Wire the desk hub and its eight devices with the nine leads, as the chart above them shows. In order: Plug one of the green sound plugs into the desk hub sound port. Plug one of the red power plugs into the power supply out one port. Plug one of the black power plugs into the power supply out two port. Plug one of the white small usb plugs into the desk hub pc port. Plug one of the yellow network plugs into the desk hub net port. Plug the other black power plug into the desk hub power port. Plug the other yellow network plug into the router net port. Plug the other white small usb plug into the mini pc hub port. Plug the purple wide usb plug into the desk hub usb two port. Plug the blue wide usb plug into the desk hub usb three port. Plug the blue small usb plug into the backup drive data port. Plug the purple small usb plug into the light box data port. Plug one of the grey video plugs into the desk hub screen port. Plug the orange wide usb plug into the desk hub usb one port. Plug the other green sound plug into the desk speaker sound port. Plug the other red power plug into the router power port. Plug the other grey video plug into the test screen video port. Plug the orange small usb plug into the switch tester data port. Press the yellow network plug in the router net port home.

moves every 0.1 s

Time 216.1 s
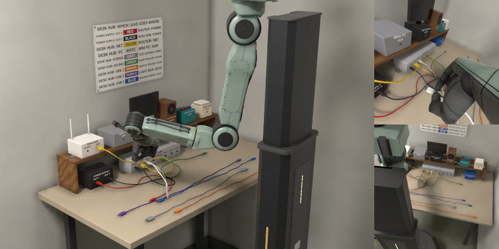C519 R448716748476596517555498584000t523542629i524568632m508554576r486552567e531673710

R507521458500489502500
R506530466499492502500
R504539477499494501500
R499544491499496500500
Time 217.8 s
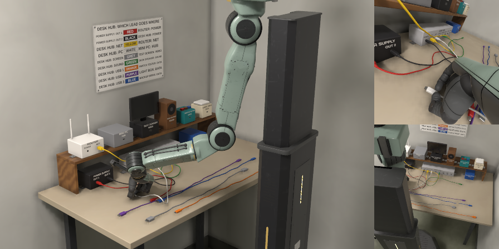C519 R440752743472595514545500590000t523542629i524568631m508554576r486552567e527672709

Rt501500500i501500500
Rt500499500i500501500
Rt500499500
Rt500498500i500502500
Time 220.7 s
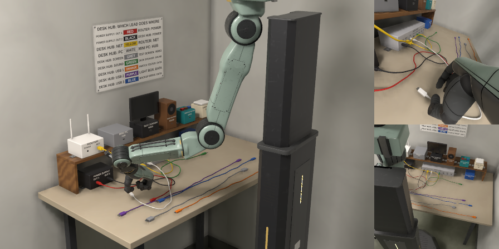C519 R442743736480595524576500565007t522537629i524575630m508552590r487548580e516670707

R502503491500515500500
R502503492500512499500
R501502494499510499500
R501501497499506500500
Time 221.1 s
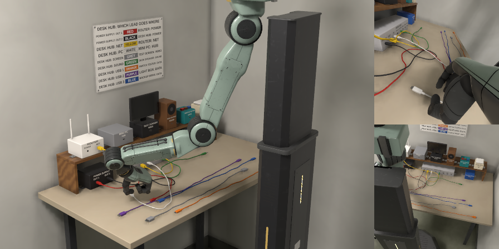C519 R443744733485595528587499548007t522537629i524575630m508552590r487548580e509667706

hold
hold
hold
R495507510
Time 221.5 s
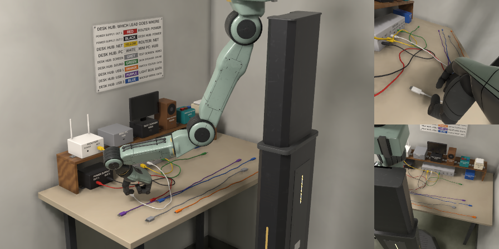C519 R443745733485595527588500547007t523537629i524575630m508552590r487548580e508667706

R490513520500499500500
R490516521500498500500
R492517517
R496516509500499500500
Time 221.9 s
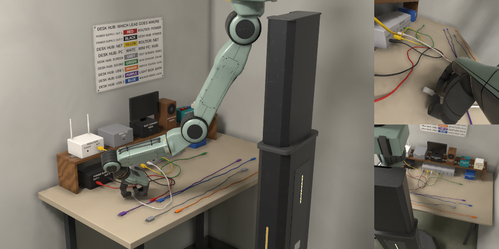C519 R439752741485595527587500549007t523537629i524575630m508552590r487548580e502664708

R498513503
R500507500
hold
Rt499499502
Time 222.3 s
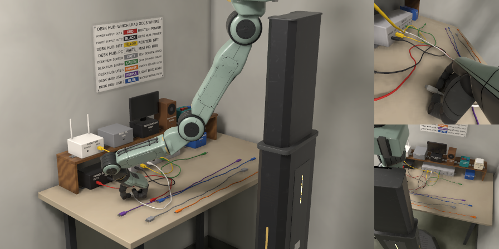C519 R439754742485595527587500549006t523538627i524575630m508552590r487548580e499663709

Ri499501501
Ri499500501
R501506500t499503501i500496501
hold
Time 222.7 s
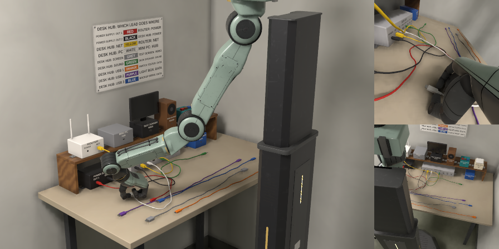C519 R439754742485595527587500549006t523539628i524575630m508552590r487548580e499663709

hold
Rt499502501i500496501
Rt499502501i500496501
Ri500496501
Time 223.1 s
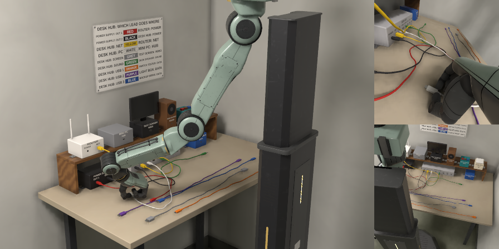C519 R438754742485595527587500549001t523541628i524571630m508552590r487548580e499663709

Rt500502499i501497498m500500499
Rt501511495i502490494m500500497r500501497
Rt502519490i504483489m500499496r500500496
R502504501t502520490i504481489m500500496
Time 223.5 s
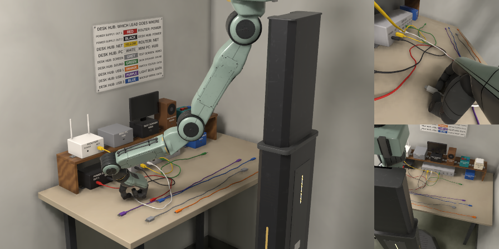C519 R438754742485595527587500549000t523542627i525569629m508552587r487549577e499663708

R502498501t502521489i504480488m500500496r500500497
R502491500m500500496r500500497
R500486500t502520489i504481488m500500496r500500497
R500485500t502516492i503484491m500500496r500501497
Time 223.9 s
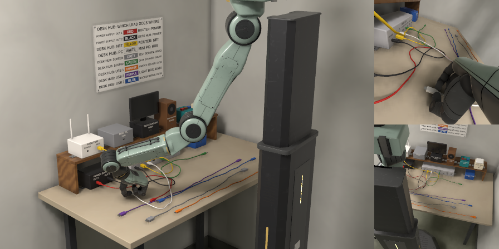C519 R439750742485595527587500549000t522543628i525569630m508552582r487549573e502664709

R501491500t502511494i502488493m500500496r500501497
Rt502509496i502491495m500500496r500501497
Rr500501497
Rm500501498r500501497
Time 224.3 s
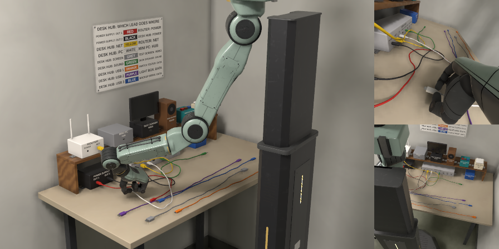C519 R439748742485595527587500549000t522542628i525569631m508552577r487550569e503665709

R500498499m500502499r500501498
R503491497m500502499r500501499
R505483496
R504475497t502510495i502490494
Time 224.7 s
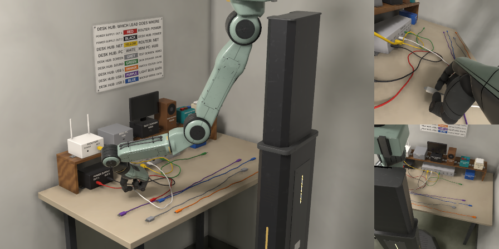C519 R440744741485595527587500549000t522542628i525569631m508554576r486551567e506666708

R502471498t502512494i502487492
R498476502t503515493i503485491
R495484506t503517491i504483489
R495492505i504484490
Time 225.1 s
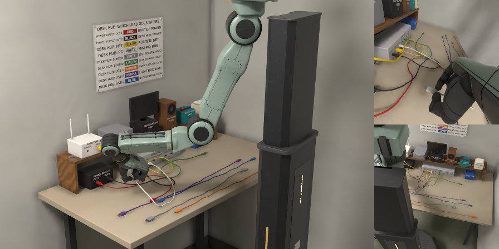C519 R439734741485595527587500549000t522542628i524568631m508554576r486551567e508667709

Rt502512494i503488493m500500499r500501499
Rt502509496i502491495
hold
hold
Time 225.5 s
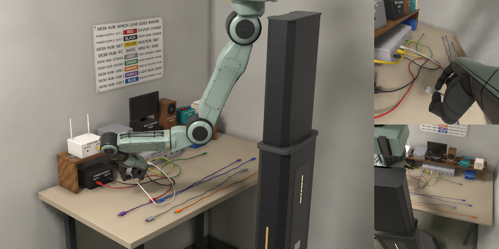C519 R439733742485595527587500549000t523542628i525568631m508554575r486552566e507667709

B493500500
R500500500 B483500500
B478500500
B484500500
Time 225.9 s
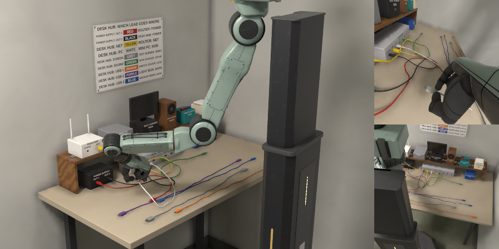C519 R443733739485595527587500549000t523542628i525568631m508554575r486552566e512667705

hold
hold
hold
hold
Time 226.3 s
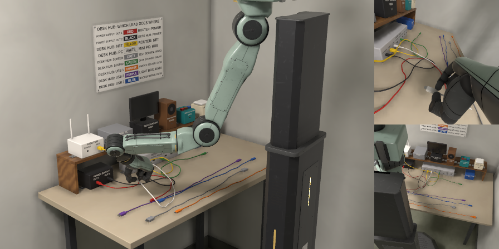C519 R444734738485595527587500549000t523542628i525568631m508554575r486552566e513667704

hold
hold
hold
hold
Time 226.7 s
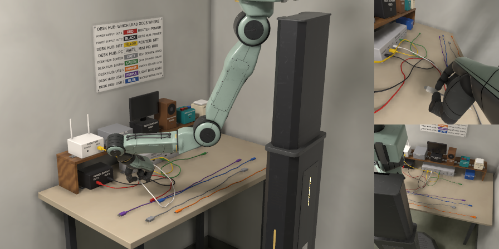C519 R445733737485595527587500549000t523542628i525568631m508554575r486552566e513667704

hold
hold
hold
R507504498501495500500
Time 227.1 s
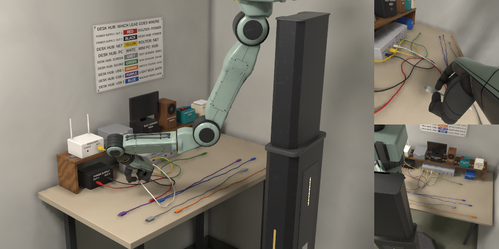C519 R445733737485595527587500549000t523542628i525568631m508554575r486552566e513667704

R512506500501490499500
R506492514501491499500t502510495i502490494m500500501r500500501
R497474530500495499500
R493466537500497500500t502511494i502489493
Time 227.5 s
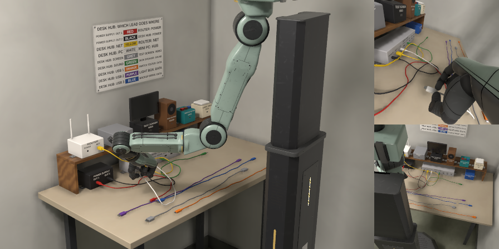C519 R447729743483595526581498559000t523542628i525568630m508554575r486552567e519669705

R492465538501497500500t502514493i502487492
R492466538501497499500t502516492i502485490
R492466537501497499500t503518490i503483488
R492465537501497500500t503520489i502480487
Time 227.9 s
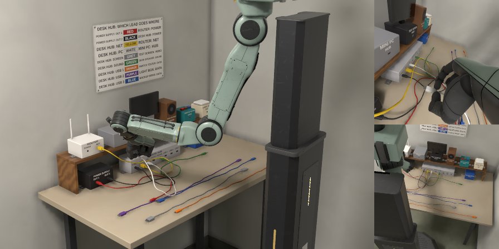C519 R443714760483595525578498563000t523543628i528568630m508554575r486552567e517668710

R493467538502496500500t503521488i501479486
R492475541502494500500i503479486
R492487541502493499500
R489502535502493499500
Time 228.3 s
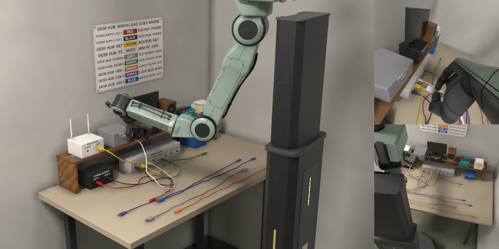C519 R440703776481595524573497568000t523543628i525569631m508554575r486552567e513666716

R486513526501495500500
R486517518
R487514513501499501500
R492509507
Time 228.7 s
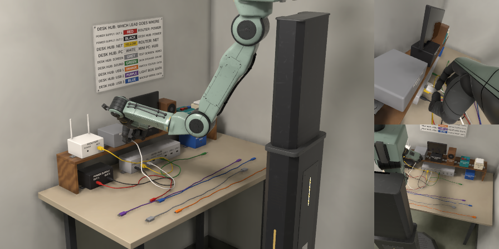C519 R434709787481595524568496573000t523543628i525569631m508554575r486552567e508663720

hold
Rt503519489i503481487
R500500499t502515492i502484490m500500499r500500499
Rt502511494i502488493m500501498r500501498
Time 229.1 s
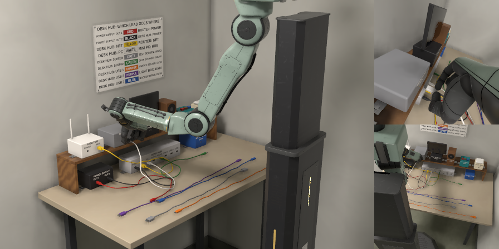C519 R433709788480595524568496573000t523543628i525569631m508554575r486552567e507663720

Rt502508495i500491494m500500499r500500499
Ri499491494
Rt502509496i500491494m500499501
hold
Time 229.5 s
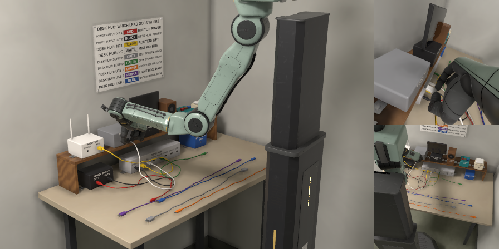C519 R433710788480595524568496573000t524542628i525568630m508554574r486552566e507663720

R500500500500498499500
R498500501499496499500
R497500502499496499500
R497500503
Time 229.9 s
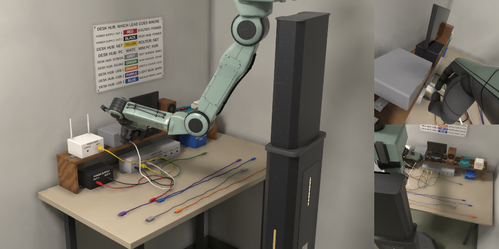C519 R432710788480595523566496575000t524542628i525568630m508554575r486552566e508663720

hold
hold
R500500500
hold
R500500501
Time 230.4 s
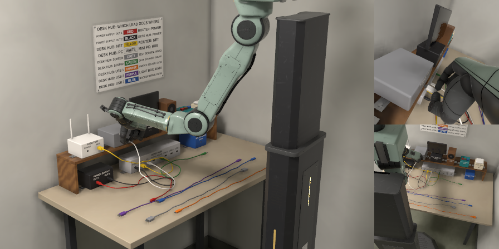C519 R432710789480595523565495576000t524542628i525568630m508554575r486552566e507663721

R499500501
R498500502
R497499502
R497499502
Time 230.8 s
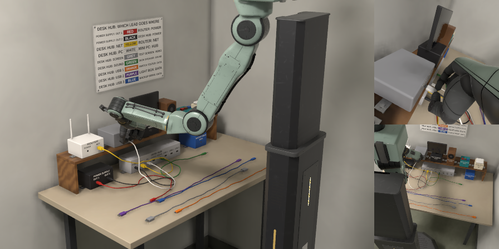C519 R431710789480595523565495576000t524542628i525568630m508554575r486552566e506662721

R498500502
R498499502t502512494i502489494m500500501r500499501
R497499502t502514493i502487493
R496499503t502516491i502485491
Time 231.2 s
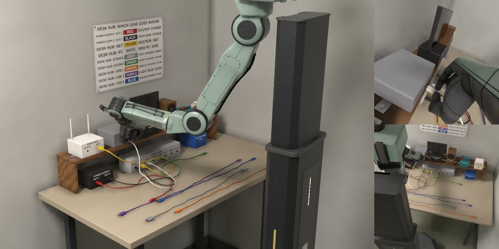C519 R431710790480595523565495576000t523542628i525568630m508554576r486551567e506662721

Rt503519490i503483489
Rt504520488i503481487
Rt505521488i500480486
hold
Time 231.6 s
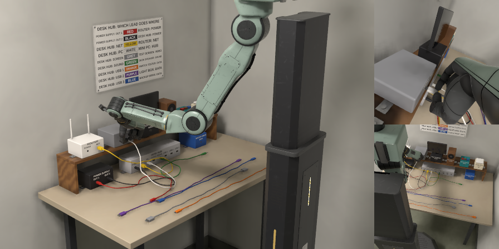C519 R430710790480595523565495576000t521542628i525569631m508554576r486551567e505661722

R500500499
R503500497
R505501496t506520488i504481487
R506500495t504517491i503485490m500501499r500501499
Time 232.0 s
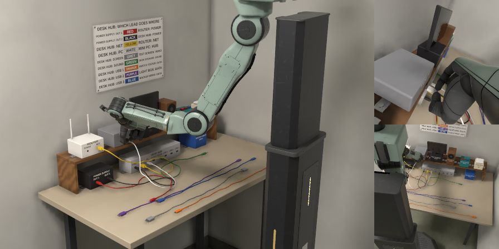C519 R432710789480595523565495576000t523542628i524568631m508554576r486551567e507662721

R505500495t503513493i502489493m500501498r500501498
Rt503509495i502492495r500501499
R500500500
Rm500499501r500500501
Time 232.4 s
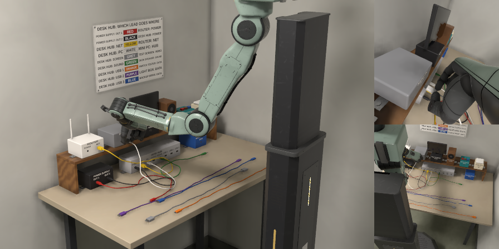C519 R432710788480595523565495576000t525542628i525568630m508555574r486552566e508663720

Rt501511495i501490495
hold
hold
hold
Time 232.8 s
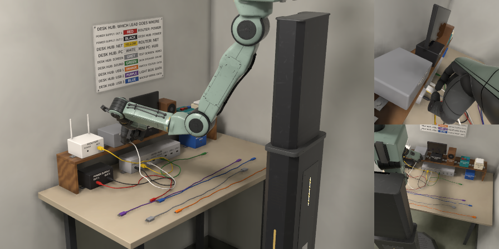C519 R433710788480595523565495576000t525542629i524568630m508554575r486552566e508663720

R499499502498499498500
R498499504496498495500
R497499504496498496500
R497499503
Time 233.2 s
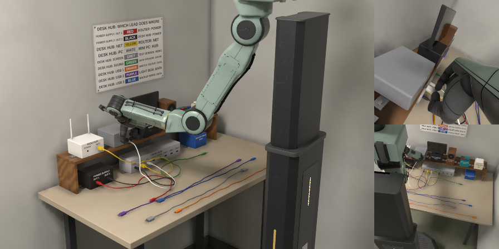C519 R432709789484597518563496578000t525542629i524568630m508554575r486552566e505661722

R498500502500500500500
R498500502
R498499502
R498499502
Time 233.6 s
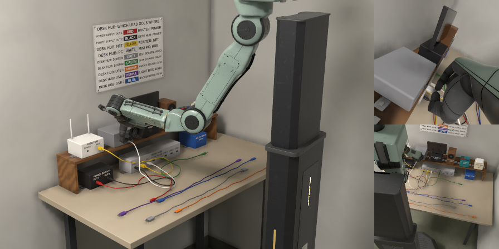C519 R431709790484597518563496578000t524542629i524568630m508554575r486552566e504661723

R497500503t501514493i503488493r500499501
Rt501516492i503486492
R497499502t502518490i503484490
Rt503520488i502481488
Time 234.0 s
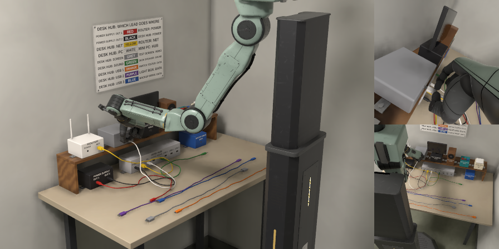C519 R431709790484597518563496577000t523543629i527568631m508554575r486551567e504660723

Rt504522487i503479486
Rt504523486i503478486
hold
hold
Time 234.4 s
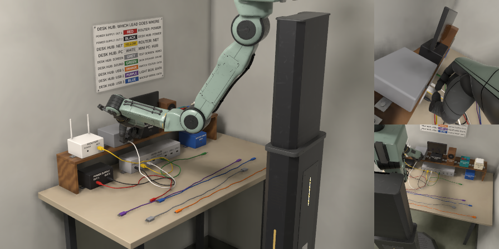C519 R431709790484597518563496578000t523543629i525568631m508554575r486551567e504660723

R498500503
R497500503
hold
hold
R496499503
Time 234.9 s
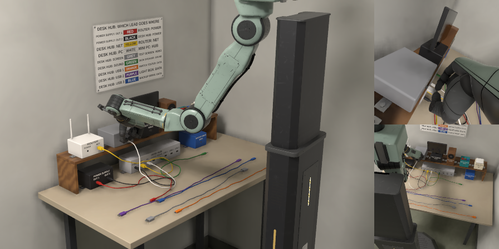C519 R431709790484597518563496578000t522543629i525568631m508554575r486551567e504660723

R496499504
R495499505
hold
hold
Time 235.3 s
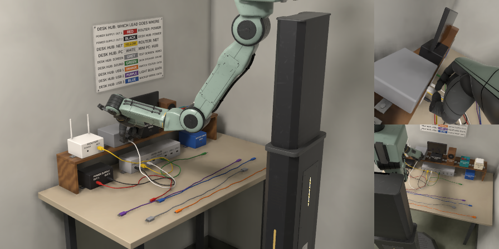C519 R430709791484597518563496578000t522543629i525568631m508554575r486551567e503660723

R494499504
hold
R493499504
R493499505
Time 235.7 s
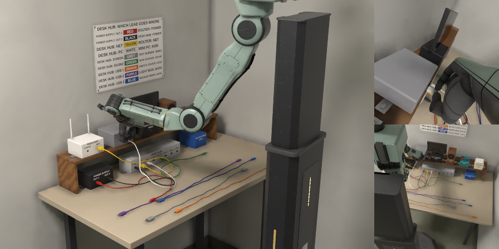C519 R430709791485597518563496577000t522543629i524569631m508554575r486551567e503660724

R492499506
R493500506
hold
Rt504523486i505478485
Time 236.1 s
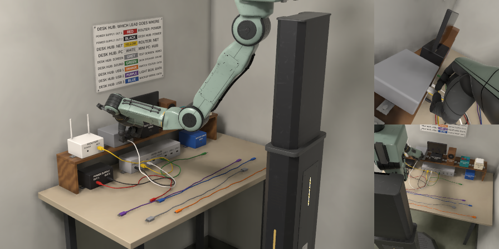C519 R429709792485597518563496577000t521543629i524569631m508554575r486551567e502659724

hold
hold
R497500501t503512493i503488493
R500500499t501500500i500499500
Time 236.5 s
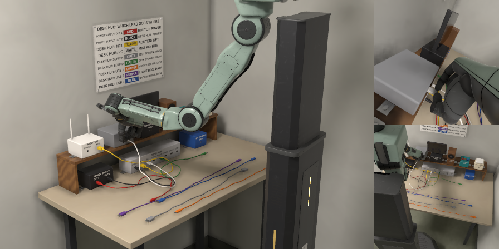C519 R429709792484597518563496577000t520543629i525569631m508554575r486551567e502659724

R500500499i499500500
R500499498t500499500i499501500
R505493495t500498500i499502500
R510487491
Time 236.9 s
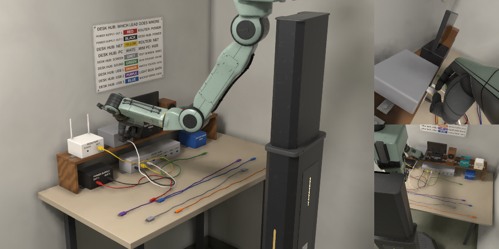C519 R430707791484597518563496578001t521542629i524570632m508554575r486551567e503660723

R511485490t500495500i499505500m500499503r500499502
R510487491t501497499i500504499m500498508r500499506
R506493495m500499510r500497508
Rt501500500m500499508r500498508
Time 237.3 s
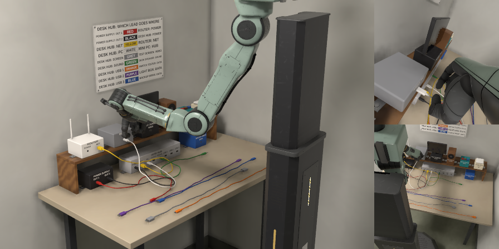C519 R434702787484597518563496578006t521538629i524574631m508552582r487550573e507662721

Rm500500506r500499506
Rm500500504
R501499499t501499500i500502500r500500502
R506496494t500498500i499503500
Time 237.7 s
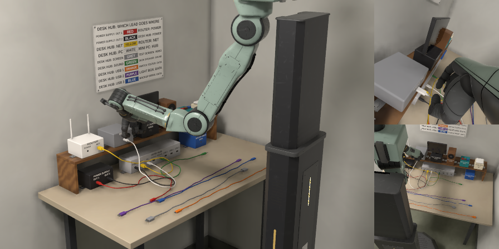C519 R434702787484597518563496578006t522538629i524575631m508552589r487549579e507662721

R511493489t500498500
R513491488
R511492490
R506496494
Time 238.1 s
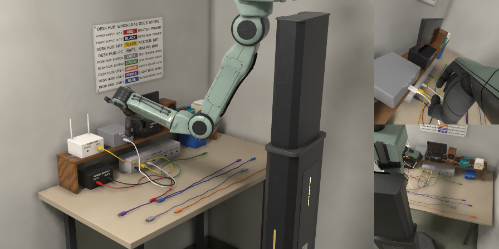C519 R439699782484597518563496578009t522536629i523577631m508552589r487548579e512665718

R501499499
hold
hold
B499500500
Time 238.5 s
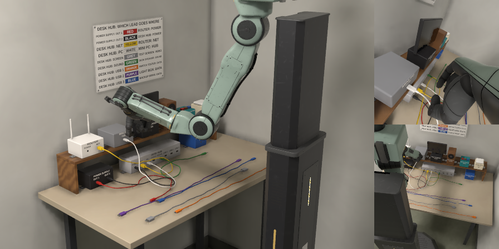C519 R439698782484597518563496578009t522536629i523577631m508552589r487548579e512665718

B492500500
B479500500
B466500500
B457500501
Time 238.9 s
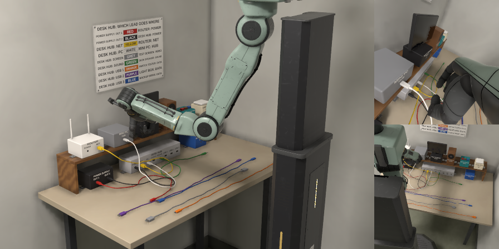C519 R446699778485597518563496578009t522536629i523577631m508552589r487548579e519665713

B452500501
B453500501
B458500500
B468500500
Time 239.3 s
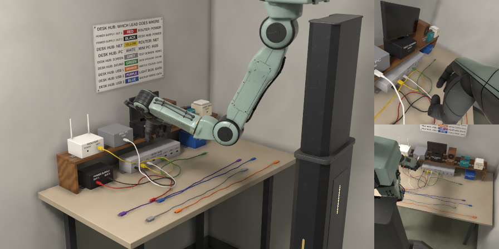C519 R461698766484597518563496578009t522536629i523577631m508552589r487548579e535665701

B482500500
hold
hold
hold
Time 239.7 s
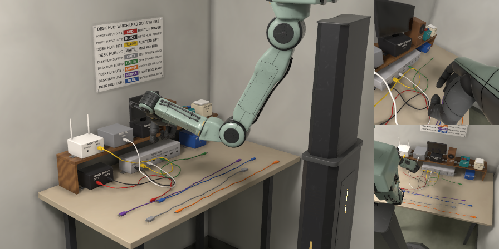C519 R466698762484597518563496578009t522536629i523577631m508552589r487548579e539665698

hold
hold
hold
R500503500e500503500
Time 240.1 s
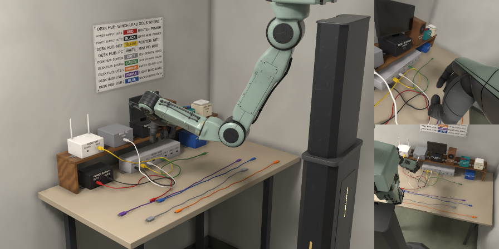C519 R466698762484597518563496578009t522536629i523577631m508552589r487548579e539665698

R499510501e500509500
R499516501e500516500
R500521500e500520500
R501525499e501521500
